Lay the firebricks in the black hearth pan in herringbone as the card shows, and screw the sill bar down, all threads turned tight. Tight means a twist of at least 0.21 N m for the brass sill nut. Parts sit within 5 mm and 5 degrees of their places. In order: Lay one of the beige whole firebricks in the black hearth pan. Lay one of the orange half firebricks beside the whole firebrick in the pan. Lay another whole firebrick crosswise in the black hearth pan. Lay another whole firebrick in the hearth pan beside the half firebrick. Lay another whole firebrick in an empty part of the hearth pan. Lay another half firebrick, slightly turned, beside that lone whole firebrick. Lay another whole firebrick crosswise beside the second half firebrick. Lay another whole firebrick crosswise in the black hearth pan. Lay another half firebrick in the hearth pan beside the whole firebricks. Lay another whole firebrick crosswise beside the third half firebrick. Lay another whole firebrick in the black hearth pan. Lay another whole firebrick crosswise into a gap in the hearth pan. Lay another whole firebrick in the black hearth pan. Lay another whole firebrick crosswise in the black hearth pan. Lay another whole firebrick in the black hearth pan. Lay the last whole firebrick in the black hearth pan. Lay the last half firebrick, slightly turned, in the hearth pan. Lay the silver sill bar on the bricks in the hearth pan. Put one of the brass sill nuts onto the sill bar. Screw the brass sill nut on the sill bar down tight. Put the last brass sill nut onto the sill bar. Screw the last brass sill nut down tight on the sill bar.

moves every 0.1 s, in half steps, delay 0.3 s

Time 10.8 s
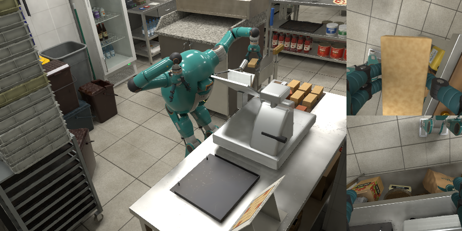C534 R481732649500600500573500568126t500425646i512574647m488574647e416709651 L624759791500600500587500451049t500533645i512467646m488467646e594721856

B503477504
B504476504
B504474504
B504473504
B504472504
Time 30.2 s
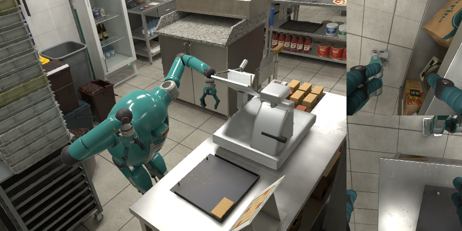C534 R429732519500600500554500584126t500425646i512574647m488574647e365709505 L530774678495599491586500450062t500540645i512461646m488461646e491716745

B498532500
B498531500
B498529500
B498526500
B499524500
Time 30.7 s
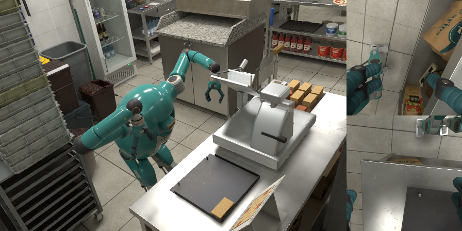C534 R437732535500600501554500584126t500425646i512574647m488574647e374709521 L540774694495599491586500450062t500540645i512461646m488461646e500716761

B499522499
B499519499
B499517500
B499514500
B499511500
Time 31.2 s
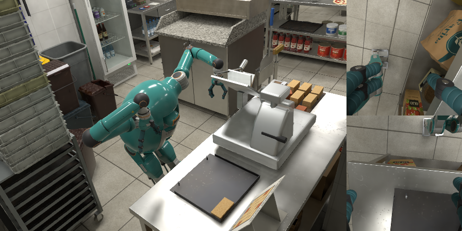C534 R444732546500600500554500584126t500425646i512574647m488574647e380709532 L546775706495599491586500449062t500540645i512461646m488461646e507716773

B500508500
B500505500
hold
B500502499
B502505498
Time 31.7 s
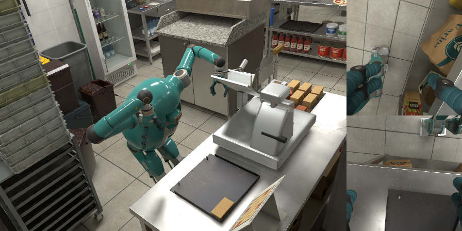C534 R447732551500600500554500584126t500425646i512574647m488574647e383709537 L549774710495599491586500450062t500540645i512461646m488461646e510716777

B503509497
B504514496
B506518494
B507521492
B507524491
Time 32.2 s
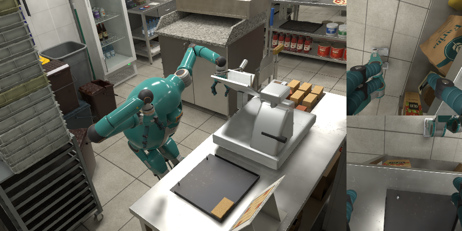C534 R448732553500600501555500583126t500425646i512574647m488574647e384709540 L552774712495599491586500449062t500540645i512461646m488461646e514716779

B508527491
B510529490
B511531488
B511534487
B511535487
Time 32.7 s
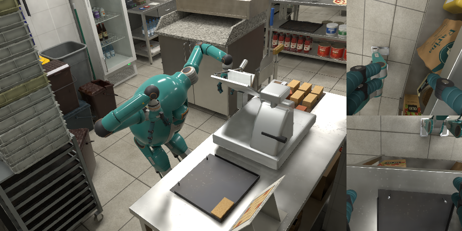C534 R456732562500600501558500582126t500425646i512574647m488574647e392709551 L565774717495599491584500446062t500540645i512461646m488461646e529716786

B511536487
B512537487
B512538487
B512538487
B512537487
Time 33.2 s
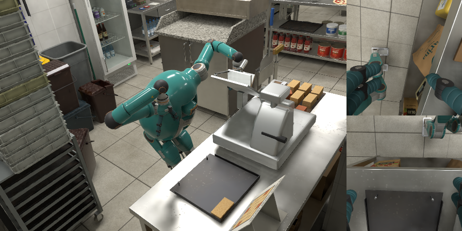C534 R467732574500600501562500579126t500425646i512574647m488574647e402709567 L584774724494599492581500442062t500540645i512461646m488461646e551716794

B512536487
B512535487
B511533488
B510531489
B509529490
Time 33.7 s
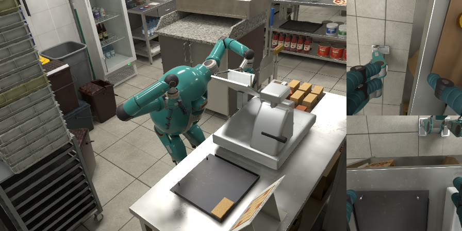C534 R479732586500600501566500575126t500425646i512574647m488574647e414709582 L603774729494599492578500438062t500540645i512461646m488461646e574716801

B508526490
B507523491
B506519493
B505516495
B504512496
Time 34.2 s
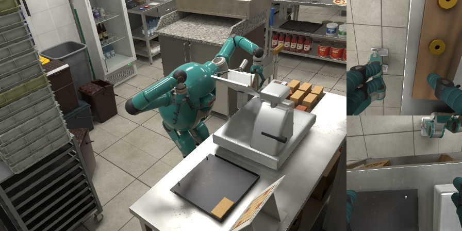C534 R489732595500600500569500573126t500425646i512574647m488574647e423709593 L619775733493599492576500435062t500540645i512461646m488461646e592716806

B503509497
B502505498
hold
hold
hold
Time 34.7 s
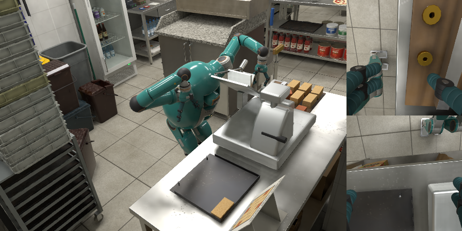C534 R493732599500600500570500572126t500425646i512574647m488574647e427709597 L625775735493599492575500434062t500540645i512461646m488461646e599716808

hold
hold
L509500483
L520498463
L538498438
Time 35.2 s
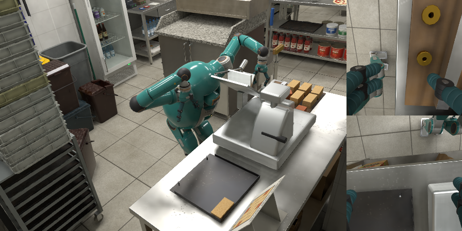C534 R493732598500600501570500572126t500425646i512574647m488574647e427709597 L624774734493599492575500434062t500540645i512461646m488461646e599716808

L549496419
L556496407500502500500
L560494401
L562494400
L560494399
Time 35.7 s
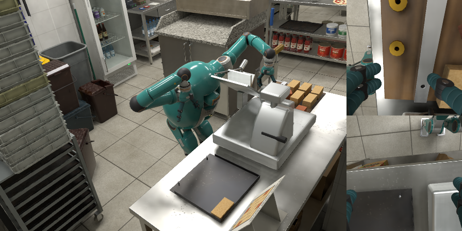C534 R493732598500600500570500572126t500425646i512574647m488574647e427709597 L635774717493599493574500433062t500540645i512461646m488461646e618711792

L560492401e552492401
L560492401e542490398
L562492402500502498500
L562494402
L560492401
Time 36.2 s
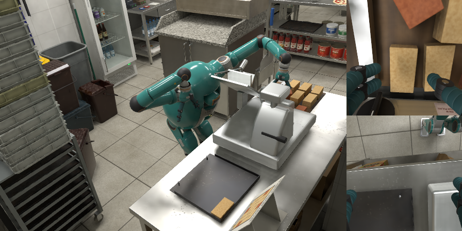C534 R493732598500600500570500572126t500425646i512574647m488574647e427709597 L652772689492599493574501433062t500540645i512461646m488461646e635709765

L560492403498500498500
L558492407
L553492413
L542494434498502498500
L529496458
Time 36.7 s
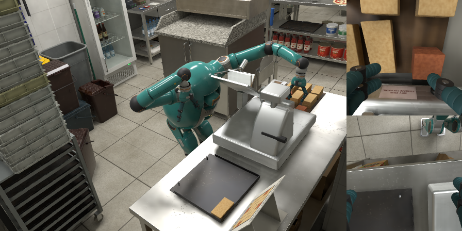C534 R493732598500600500570500572126t500425646i512574647m488574647e428709597 L669770662492599493573501432062t500540645i512461646m488461646e640712733

L515498481
hold
hold
L502500500
L502500500
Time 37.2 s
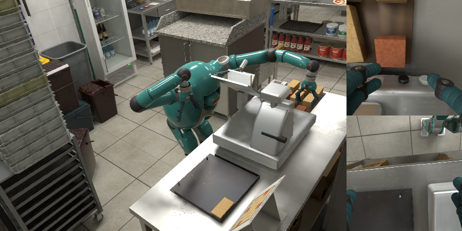C534 R493732598500600500570500572126t500425646i512574647m488574647e428709597 L675769651493599493573500431062t500540645i512461646m488461646e638714718

L500502502
L495516512500498500500e505498516
L491532521e508500533
L488546529500496500500
L488556531
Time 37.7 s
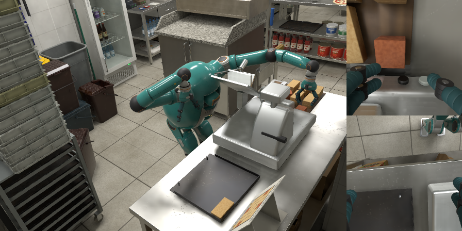C534 R493732598500600501570500572126t500425646i512574647m488574647e427709597 L675771652493600493573500432062t500540645i512461646m488461646e639714720

L493550520
L498542506
L500524498
L500510498t500496500i500504500m500504500
L500504500t500495500i500505500m500505500
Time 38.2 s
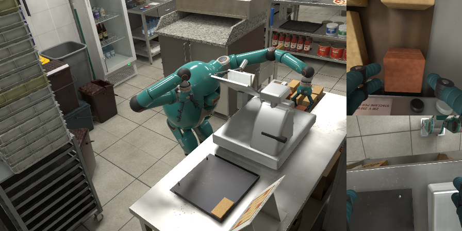C534 R493732598500600501570500572126t500425646i512574647m488574647e427709597 L673784658493599492574500433062t500540645i512461646m488461646e641718728

hold
Lt500495500i500505500m500505500
Lt500495500i500505500m500505500
Lt500499500i500501500m500501500
Lt500490498i500507499m500507499
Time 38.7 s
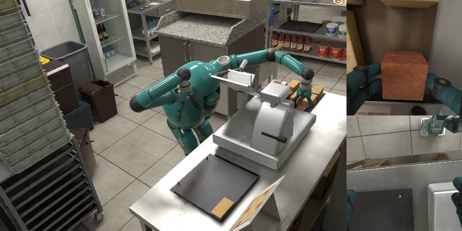C534 R493732598500600501570500572126t500425646i512574647m488574647e427709597 L673785658493599492574500433051t500534645i512466647m488466647e641718728

Lt500480495i500515497m500515497
L500498500t500472491i500521495m500522495
L500478500i500521495
L498456504t500472491i500523494m500523494
L489450519t500473491
L477456545
L459470576t500474492i500522495m500522495
L446488601
L439496611
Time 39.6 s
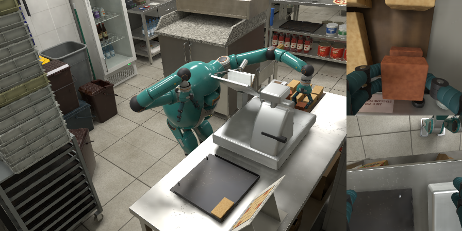C534 R493732598500600501570500572126t500425646i512574647m488574647e427709597 L671777661494599492574500433049t500533645i512467646m488467646e641714734

L439496613e469484620
L437498610502498502500
L435498610
L437500612
L437500612
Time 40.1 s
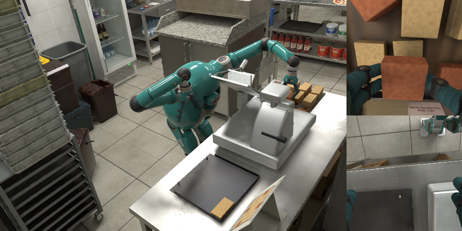C534 R493732598500600501570500572126t500425646i512574647m488574647e427709597 L656774689494599492575499433049t500533645i512467647m488467647e634710767

L435500610
L433500610
L435502606e402522592
L440502599e399528582
L453502575e416522557
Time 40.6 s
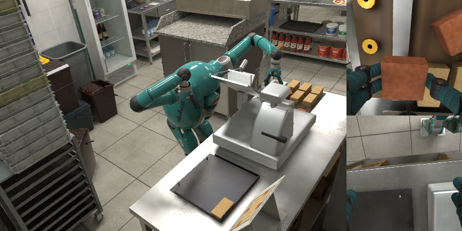C534 R493732598500600501570500572126t500425646i512574647m488574647e427709597 L638774719494599492575500434049t500533645i512467647m488467647e614712797

L467500550
L484500525
L496500508
hold
hold
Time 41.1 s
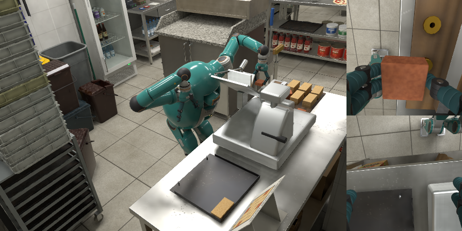C534 R493732598500600501570500572126t500425646i512574647m488574647e427709597 L625774740494599492575500434049t500533645i512467647m488467647e594717811

hold
B499497501
B498493503
B497489505
B496485507
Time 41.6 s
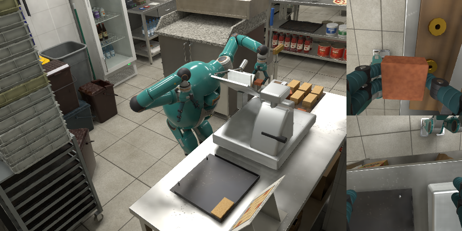C534 R493732598500600500570500572126t500425646i512574647m488574647e427709597 L624774740493599493575500434049t500533645i512467647m488467647e593717810

B495481509
B494477510
B493474512
B492471513
B491468514
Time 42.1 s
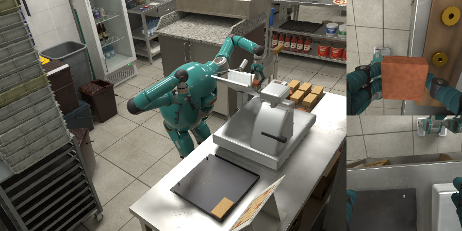C534 R488732593500600500568500574126t500425646i512574647m488574647e423709590 L616774739493599492577500436049t500533645i512467647m488467647e583717808

B490466515
B490465516
B490463517
B490463517
B491463517
